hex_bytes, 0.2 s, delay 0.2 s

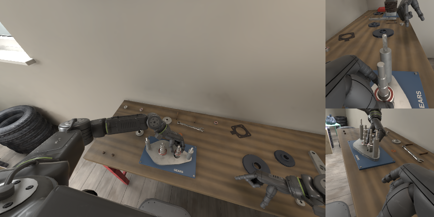R 324 519 71, -49 82 -30, -53 0 85, 60, tips 13 -10 103, 12 89 104, 5 37 62, -8 34 55, -18 33 50. L 75 549 232, 13 82 -56, -98 0 -22, 18, tips 12 -17 105, 12 -58 105, 5 -38 52, -8 -36 47, -18 -35 43. Base. Camera 1428, 0 72 69, 100 0 0

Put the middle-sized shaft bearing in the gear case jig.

8008008008008008004138008008008008008008008008008008008008008008007D0802848800800800F83800800800800800800800800800800800800800800800800800800
